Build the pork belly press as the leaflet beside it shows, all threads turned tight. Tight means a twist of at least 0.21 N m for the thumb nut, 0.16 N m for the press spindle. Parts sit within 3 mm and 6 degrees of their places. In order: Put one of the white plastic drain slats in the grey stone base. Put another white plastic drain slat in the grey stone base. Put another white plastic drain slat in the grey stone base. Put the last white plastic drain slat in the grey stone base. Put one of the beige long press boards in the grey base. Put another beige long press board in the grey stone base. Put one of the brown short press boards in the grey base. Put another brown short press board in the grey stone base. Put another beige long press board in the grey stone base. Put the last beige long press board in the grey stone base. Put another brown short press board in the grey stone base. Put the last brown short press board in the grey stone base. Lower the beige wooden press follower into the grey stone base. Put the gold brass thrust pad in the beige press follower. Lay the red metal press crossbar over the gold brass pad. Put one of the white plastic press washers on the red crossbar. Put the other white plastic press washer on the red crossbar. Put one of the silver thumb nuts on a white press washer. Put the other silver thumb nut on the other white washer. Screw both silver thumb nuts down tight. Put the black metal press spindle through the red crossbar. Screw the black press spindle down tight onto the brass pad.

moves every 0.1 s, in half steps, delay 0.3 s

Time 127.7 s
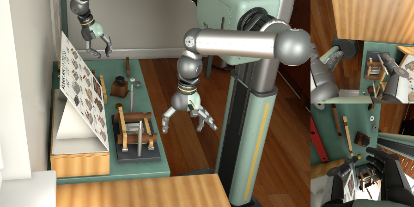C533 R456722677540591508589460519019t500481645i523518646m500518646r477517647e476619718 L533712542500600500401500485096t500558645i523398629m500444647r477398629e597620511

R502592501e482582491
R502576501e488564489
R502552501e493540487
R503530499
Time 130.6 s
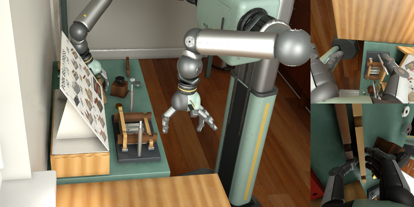C533 R455761678540591508590459518011t500484645i523513647m500513646r477512647e470649714 L533712542500600500401500485096t500558645i523398629m500444647r477398629e597621511

Rm500492497
Rt500514494
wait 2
R502482501
R502460501
R503434499
R504416502
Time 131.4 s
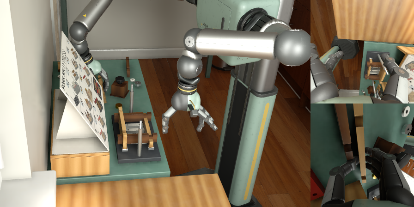C533 R455761678540591508590459518009t500486645i523513646m500513646r477512647e470648714 L533712542500600500401500486096t500558645i523398629m500444647r477398629e597621511

R504400502
R504394500e510438507
R509392496e513424500
R519396490e519418499
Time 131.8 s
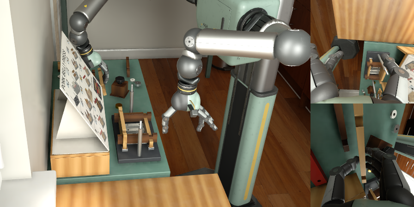C533 R455745678540592508590460518009t500486645i523513646m500513646r477512647e472638719 L533712542500600500401500486096t500558645i523398629m500444647r477398629e597621511

R538412480499500502500e522430505
R556434469499500506500
R575464458500500509500
R587490449500500509500
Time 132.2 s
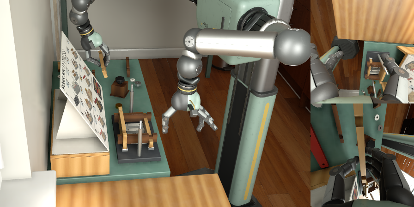C533 R457723676539592507590460518009t500486645i523513646m500513646r477512647e476621721 L533712542500600500401500485096t500558645i523398629m500444647r477398629e597620511

R590506442497500510500
R586514437497502510500e492506482
R583516431497502510500e488502459
R579514424497502510500
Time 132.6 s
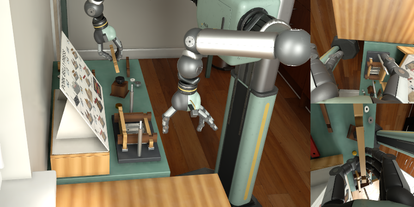C533 R474717666532594507593467518009t500486645i523513646m500513646r477512647e478620725 L534712542500600500401500485096t500558645i523398629m500444647r477398629e597621511

R575514420497502510500
R566514415497502510500
R558514409497500510500
R551512405497500510500
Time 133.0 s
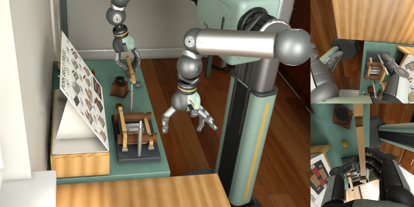C533 R491720650525597505595475518009t500486645i523513646m500513646r477512647e475620713 L533712542500600500401500485096t500558645i523398629m500444647r477398629e597620511

R541510402497502510500
R532510402497502510500
R524508400496500512500
R517510400497500510500
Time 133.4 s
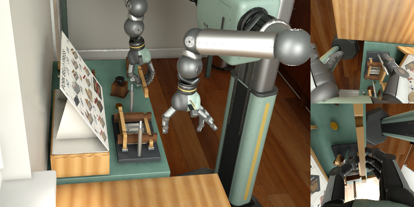C533 R503724629517598504597483517009t500486645i523513646m500513646r477512647e474622690 L533712542500600500401500485096t500558645i523398629m500444647r477398629e597620511

R510518410
R506530426
R500546453
R500560475e512534461
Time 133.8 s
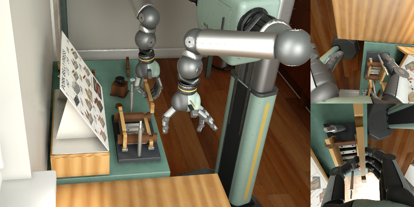C533 R507726607510599503598490517009t500486645i523513646m500513646r477512647e479625667 L534712542500600500401500485096t500558645i523398629m500444647r477398629e597620511

R500552491e505530478
R500532500
R501516503
hold
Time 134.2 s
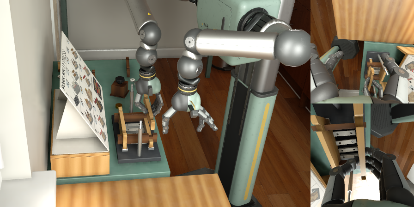C533 R508738597510599503598490517009t500486645i523513646m500513646r477512647e482632659 L533712542500600500401500485096t500558645i523398629m500444647r477398629e597620511

R501498503499500502500
hold
hold
hold
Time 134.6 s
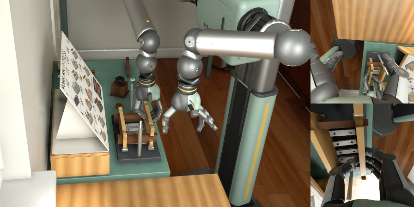C533 R508741597510599502598490517009t500486645i523513646m500513646r477512647e481634658 L534712542500600500401500486096t500558645i523398629m500444647r477398629e597620511

hold
R500498504i500492497
hold
hold
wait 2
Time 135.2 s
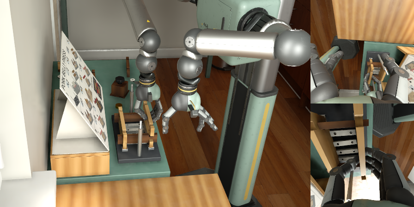C533 R508741597509600502598491517009t500486645i523513646m500513646r477512647e481634659 L533712542500600500401500486096t500558645i523398629m500444647r477398629e597620511

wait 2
R501500503
R500502504
R502502505498502499500
R502502505
R501502503
R501506503499500502500
R501508503
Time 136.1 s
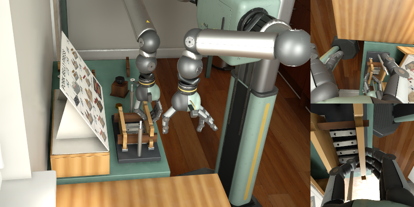C533 R508742597510600501598490516009t500486645i523513646m500513646r477512647e481635659 L533712542500600500401500485096t500558645i523398629m500444647r477398629e597620511

R501508503
R501508503
R502508501
R502508501
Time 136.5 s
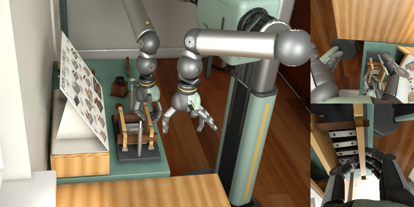C533 R507743597509600501598491516009t500486645i523513646m500513646r477512647e481636659 L534712542500600500401500486096t500558645i523398629m500444647r477398629e597620511

R501508503
R503508504
R501498503
R501492503
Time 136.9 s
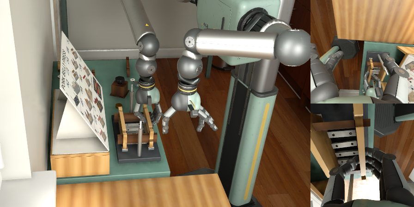C533 R507745597509600501598491516009t500486645i523513646m500512646r477512647e481637659 L533712542500600500401500485096t500558645i523398629m500444647r477398629e597620511

hold
hold
hold
hold
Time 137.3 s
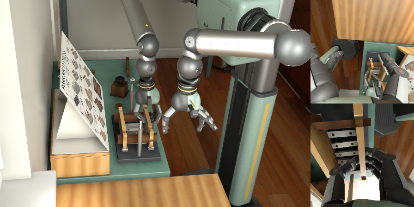C533 R507745597509600501598491516009t500486645i523513646m500512646r477512647e481637659 L533712542500600500401500486096t500558645i523398629m500444647r477398629e597620511

hold
R501494503
R501490503
R501488503
R501488503
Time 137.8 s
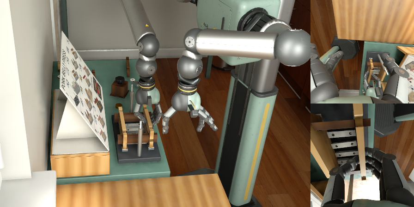C533 R508745597509600501598491517009t500486645i523513646m500512646r477512647e481637659 L533712542500600500401500486096t500558645i523398629m500444647r477398629e597620511

R501488503
R501490503
R501494503503500499500
R503496504505500498500
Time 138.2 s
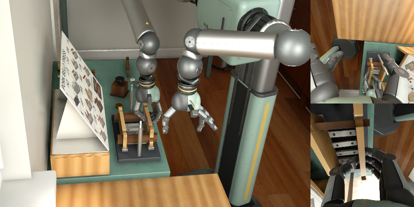C533 R507743597509600501598491516009t500486645i523513646m500512646r477512647e481635659 L533712542500600500401500486096t500558645i523398629m500444647r477398629e597620511

R504502502504500500500
R502506501
R501508503
R501508503
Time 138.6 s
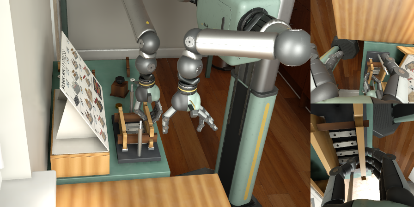C533 R508742597509599503598490516009t500486645i523513646m500512646r477512647e482635658 L533712542500600500401500485096t500558645i523398629m500444647r477398629e597620511

R501508503
R501506503
R501506503i500491496
R501506503
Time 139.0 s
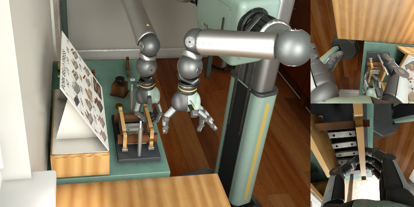C533 R508745597509600504598490516009t500486645i523513646m500512646r477512647e482637657 L533712542500600500401500485096t500558645i523398629m500444647r477398629e597620511

R501498503
hold
hold
hold
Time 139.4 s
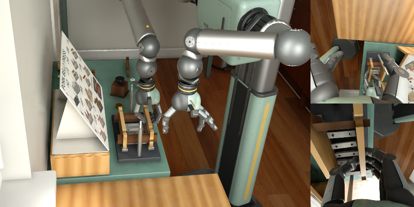C533 R508745597509600503598490516009t500486645i523512646m500512646r477512647e482637657 L534712542500600500401500486096t500558645i523398629m500444647r477398629e597620511

hold
hold
hold
R501488503
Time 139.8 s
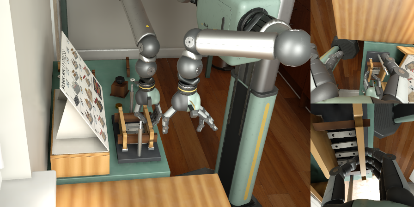C533 R508745597509600503598490516009t500486645i523513646m500512646r477512647e482637657 L533712542500600500401500486096t500558645i523398629m500444647r477398629e597620511

R501478503
R503476499
R504484493498500499500
R504492488
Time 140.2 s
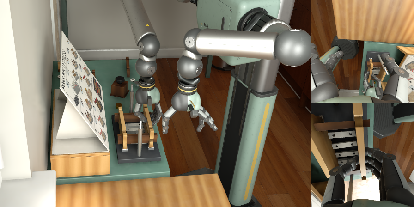C533 R508743597509600504598490516009t500486645i523512646m500512646r477512647e482636658 L533712542500600500401500486096t500558645i523398629m500444647r477398629e597620511

R505496487
R505498491
hold
hold
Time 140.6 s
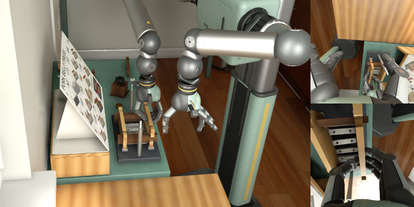C533 R508741594510599503598490516009t500486645i523512646m500512646r477512647e483635656 L533712542500600500401500485096t500558645i523398629m500444647r477398629e597620511

hold
hold
hold
hold
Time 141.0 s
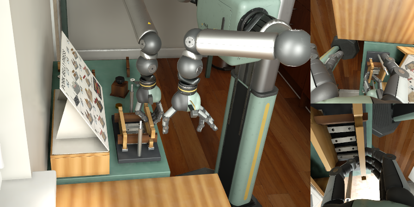C533 R508741594510599503598490516009t500486645i523512646m500512646r477512647e483635656 L533712542500600500401500485096t500558645i523398629m500444647r477398629e597620511

R501500503
R501504503
R501506503
R501508503
R501508503
R501506503
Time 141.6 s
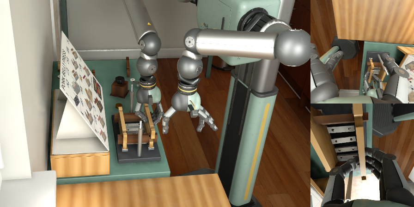C533 R508742594510599503598490516009t500486645i523512646m500512646r477512647e483636656 L533712542500600500401500485096t500558645i523398629m500444647r477398629e597620511

R501508503
R501510503
R501498503
hold
